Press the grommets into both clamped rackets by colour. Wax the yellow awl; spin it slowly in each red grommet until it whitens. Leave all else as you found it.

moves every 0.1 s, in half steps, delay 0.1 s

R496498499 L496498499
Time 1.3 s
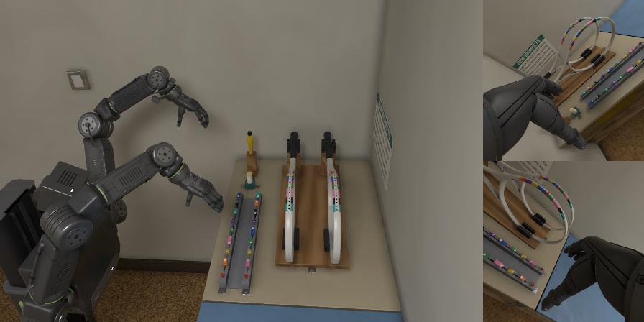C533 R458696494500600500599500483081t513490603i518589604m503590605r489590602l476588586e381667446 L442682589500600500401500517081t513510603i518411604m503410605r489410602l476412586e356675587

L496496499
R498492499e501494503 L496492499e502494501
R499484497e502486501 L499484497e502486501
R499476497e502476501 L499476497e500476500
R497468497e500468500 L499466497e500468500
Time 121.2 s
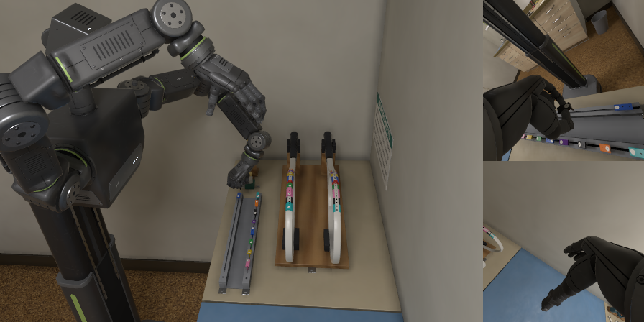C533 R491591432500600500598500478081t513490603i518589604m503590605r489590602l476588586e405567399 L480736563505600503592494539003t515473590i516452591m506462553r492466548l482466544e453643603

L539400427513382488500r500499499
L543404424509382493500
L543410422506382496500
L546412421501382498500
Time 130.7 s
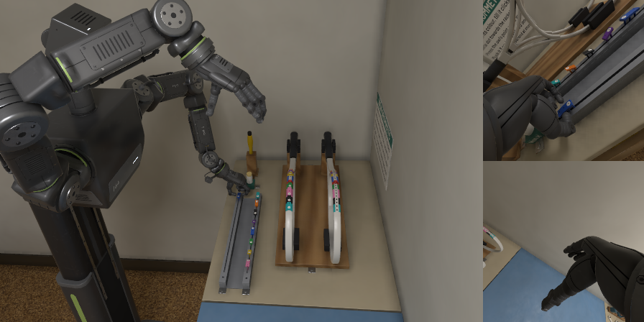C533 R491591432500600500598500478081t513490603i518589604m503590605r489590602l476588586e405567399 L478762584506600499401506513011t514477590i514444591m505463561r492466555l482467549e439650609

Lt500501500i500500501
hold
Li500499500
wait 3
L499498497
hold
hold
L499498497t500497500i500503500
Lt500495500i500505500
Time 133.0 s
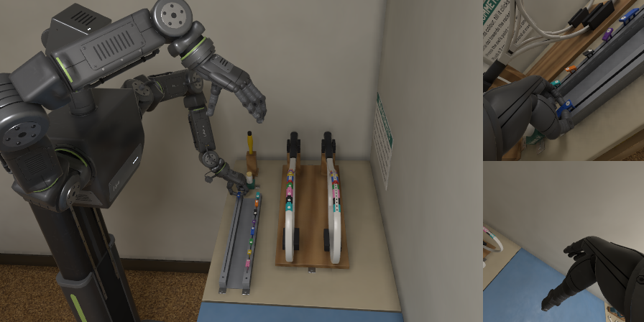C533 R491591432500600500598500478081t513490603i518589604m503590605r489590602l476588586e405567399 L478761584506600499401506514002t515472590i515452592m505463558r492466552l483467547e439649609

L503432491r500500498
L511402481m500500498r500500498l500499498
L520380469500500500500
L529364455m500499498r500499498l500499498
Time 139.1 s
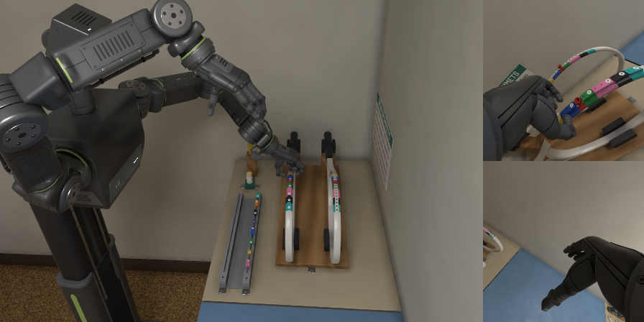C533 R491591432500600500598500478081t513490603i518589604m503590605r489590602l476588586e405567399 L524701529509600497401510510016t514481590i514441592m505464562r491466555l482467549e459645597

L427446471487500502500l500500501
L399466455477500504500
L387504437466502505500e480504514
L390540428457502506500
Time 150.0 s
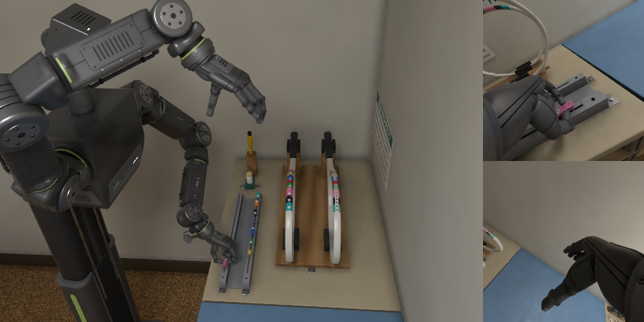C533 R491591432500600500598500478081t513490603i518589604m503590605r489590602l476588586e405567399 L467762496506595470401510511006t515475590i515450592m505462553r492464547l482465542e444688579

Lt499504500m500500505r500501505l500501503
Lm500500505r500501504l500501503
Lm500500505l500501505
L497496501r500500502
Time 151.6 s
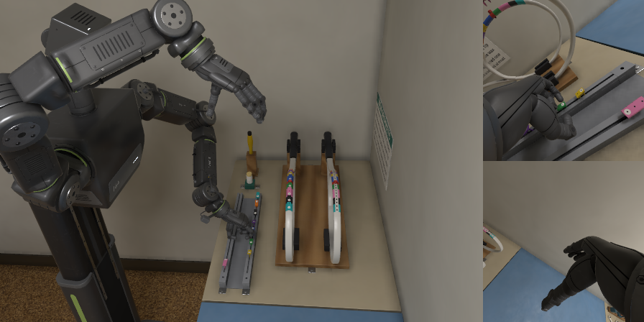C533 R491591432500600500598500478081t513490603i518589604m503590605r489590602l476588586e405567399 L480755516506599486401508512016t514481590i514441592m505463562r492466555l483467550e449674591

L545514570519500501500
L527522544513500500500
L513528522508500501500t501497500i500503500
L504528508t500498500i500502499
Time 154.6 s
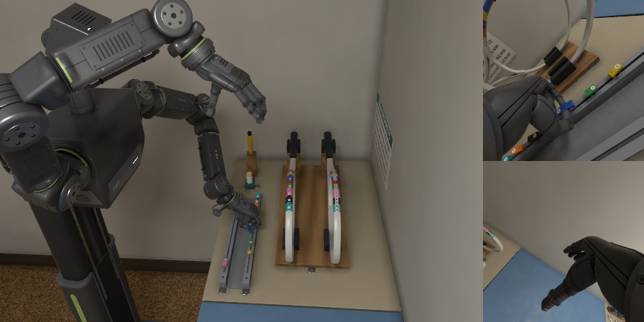C533 R491591432500600500598500478081t513490603i518589604m503590605r489590602l476588586e405567399 L488758532506600499401506513002t515473590i516452591m505463556r492466550l483467545e448669595

L411502510
L433508508m500499498r499499499l500499499
L460508505
hold
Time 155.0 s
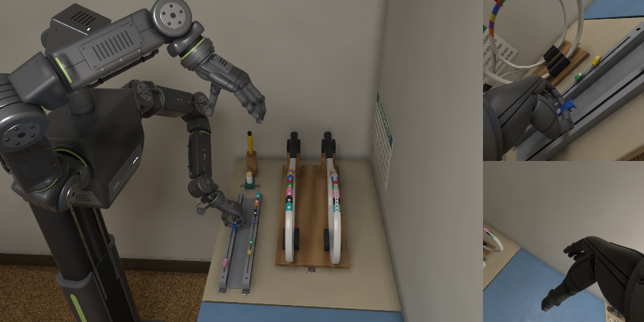C533 R490591432500600500598500478081t513490603i518589604m503590605r489590602l476588586e405567399 L474757534506600499401506513002t515473590i516452591m506463554r492466548l482466543e444669598

hold
Lt500495498r500499499l500499500
hold
hold
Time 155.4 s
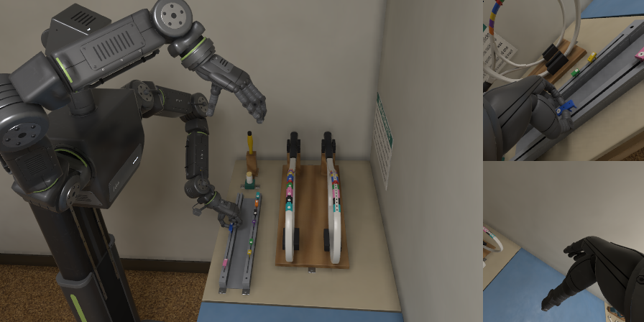C533 R491591432500600500598500478081t513490603i518589604m503590605r489590602l476588586e405567399 L472758534506600499401506513003t515473590i516452591m505462552r491465548l482466543e443670598

L498502499500498500500t501494497i501505498r500499500
L498506499499496504500i501506498
L498510499498494506500
L497510501t501494498
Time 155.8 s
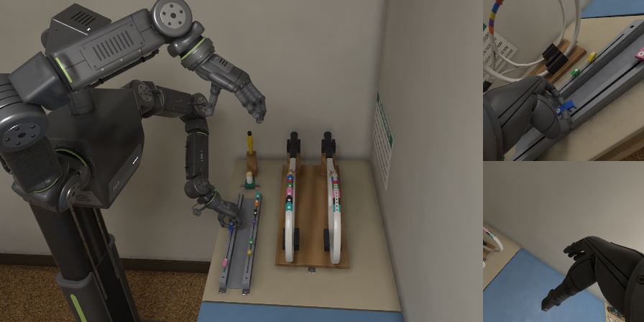C533 R491591432500600500598500478081t513490603i518589604m503590605r489590602l476588586e405567399 L472758534505600499401505513002t514472590i516452591m505462552r491464547l482465543e443670598

L499512502
L499512502
L498510499
hold
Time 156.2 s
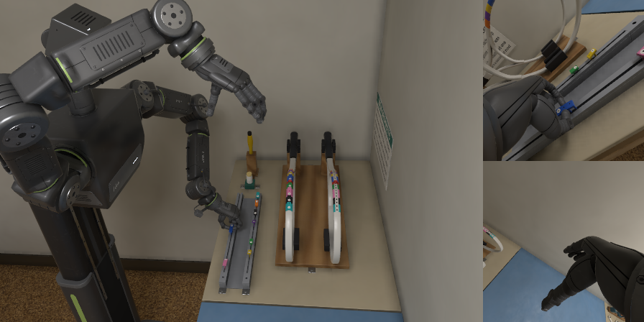C533 R491591432500600500598500478081t513490603i518589604m503590605r489590602l476588586e405567399 L472760534503600498401503511002t514472590i516453592m505462552r492464547l482465543e443671597

hold
hold
L498504499
L498508499
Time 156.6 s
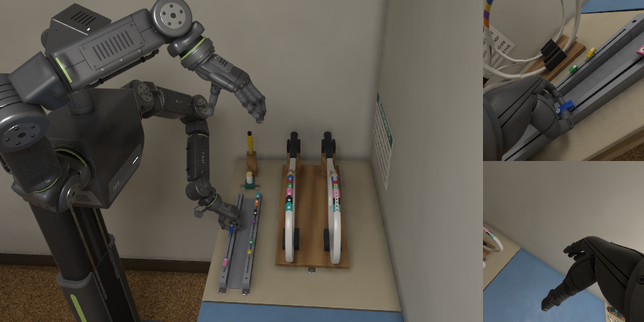C533 R491591432500600500598500478081t513490603i518589604m503590605r489590602l476588586e405567399 L472761534503600498401503510002t514472590i516453591m505462552r492464547l482465543e443671597

L498510499
hold
L498498499
hold
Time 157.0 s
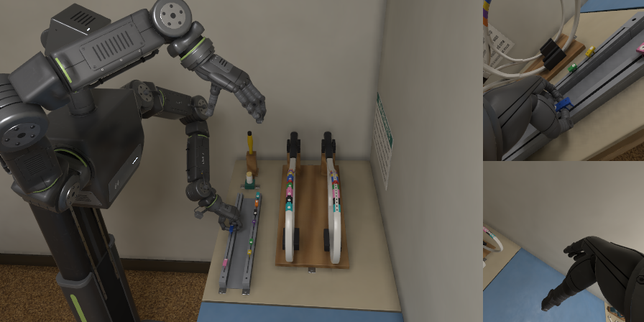C533 R490591432500600500598500478081t513490603i518589604m503590605r489590602l476588586e405567399 L472762534503600498401503510000t515469589i516456590m505462552r492464547l482465543e443671597

Lt500497499i500503499
hold
Lt500497499
Lt500496499i500503499
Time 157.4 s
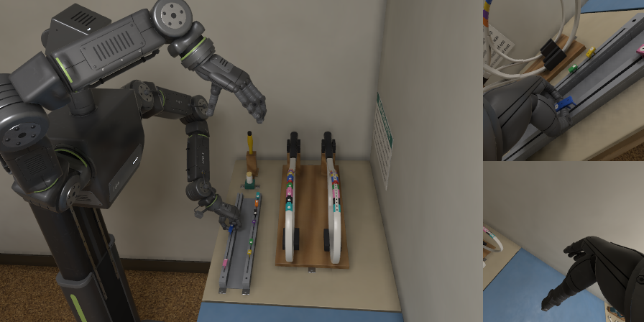C533 R491591432500600500598500478081t513490603i518589604m503590605r489590602l476588586e405567399 L472761534503600498401503511000t515467588i516458589m506462552r492464547l482465543e443671597

L498496499
L498494499i501504499
L498490499t501496498
L498488499t501495498i501505498
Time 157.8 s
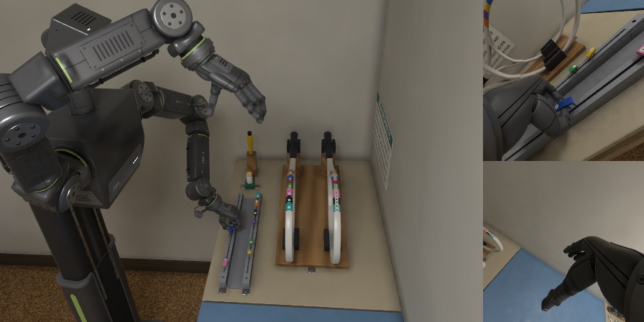C533 R491591432500600500598500478081t513490603i518589604m503590605r489590602l476588586e405567399 L472761534503600498401503511000t515467589i516458590m506462552r492464547l482465543e443671597

L498488499
Lt500494498
Li500505497
Lt500494497
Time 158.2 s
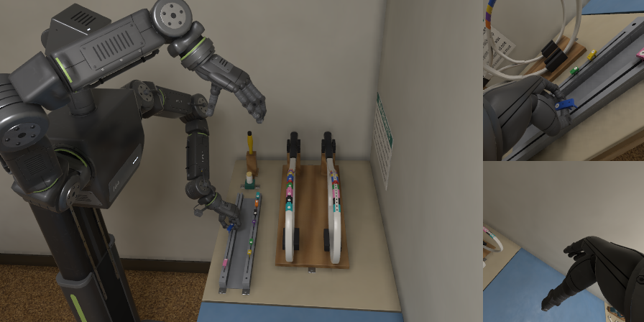C533 R491591432500600500598500478081t513490603i518589604m503590605r489590602l476588586e405567399 L472759534503600498401503511000t515467590i518459591m506462552r492464547l482465543e443670598

hold
hold
L497500501501498498500
L497502501501494498500
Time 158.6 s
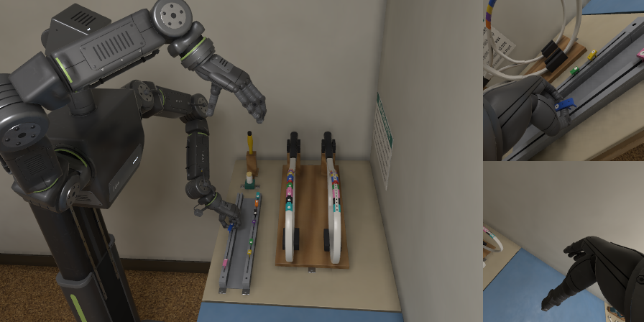C533 R491591432500600500598500478081t513490603i518589604m503590605r489590602l476588586e405567399 L472759534503600498401503511000t514467590i516459591m506462552r492464547l482465543e443670598

L497504503501488498500
L499506504501480498500
L499508504501476498500
L497508503501472496500
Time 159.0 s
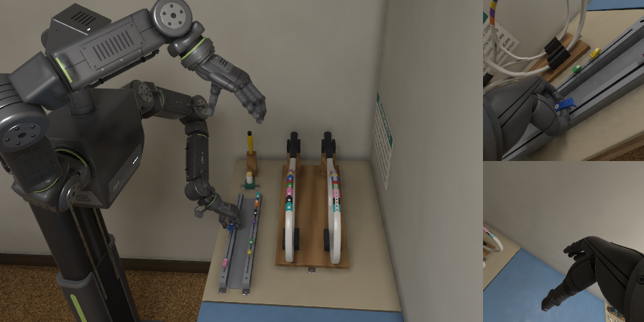C533 R491591432500600500598500478081t513490603i518589604m503590605r489590602l476588586e405567399 L472760535504600499400504504000t514467590i516459591m506462552r492464547l482465543e443671597

L497508503501474496500
L497506503501474496500
L497506503501478496500
L499504504501484498500
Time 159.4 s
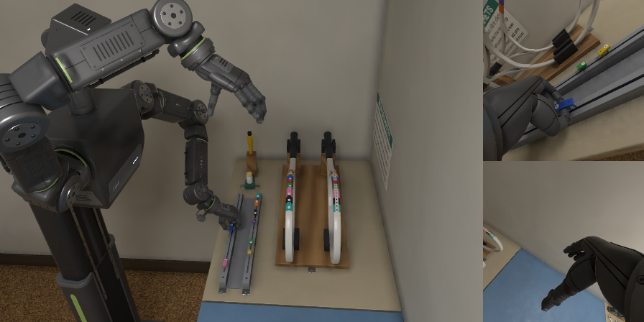C533 R491591432500600500598500478081t513490603i518589604m503590605r489590602l476588586e405567399 L472761536506600500401506489000t514467590i516459591m506462552r492464547l482465543e442675595

hold
hold
L498500499
hold
hold
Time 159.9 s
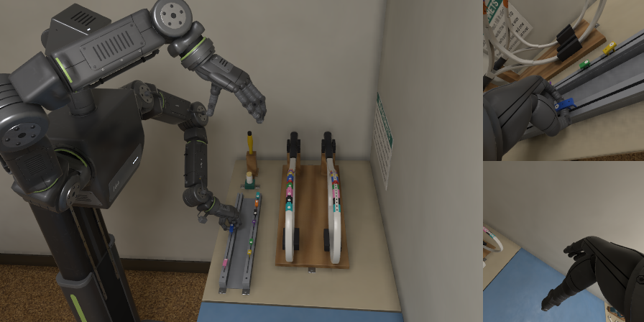C533 R491591432500600500598500478081t513490603i518589604m503590605r489590602l476588586e405567399 L472762536506600500401506484000t514467590i516459591m506462552r492464547l482465543e441676594

L498500499
L498502499
L498506499
L498508499
L498508499
L498508499
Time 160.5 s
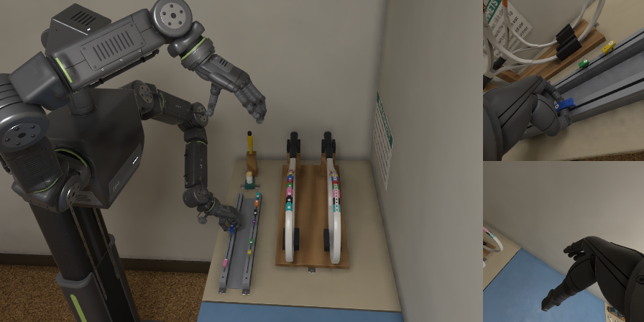C533 R491591432500600500598500478081t513490603i518589604m503590605r489590602l476588586e405567399 L472763536506600500401506484000t514467590i516459591m506462552r492464547l482465543e441677594

hold
hold
hold
L498500499
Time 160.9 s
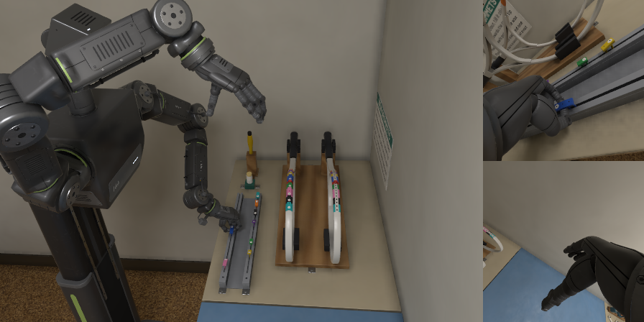C533 R491591432500600500598500478081t513490603i518589604m503590605r489590602l476588586e405567399 L472764536506600501401506484000t514467590i516459591m506462552r492464547l482465543e441677593

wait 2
Lt501497499i500501499m500502503r500501503l501501503
Lt500501500i499498501m500501506l500501503
Lt500506501i499492501m500501504r500503504
Lt500514501i498485501m500498504r500501504l501502503
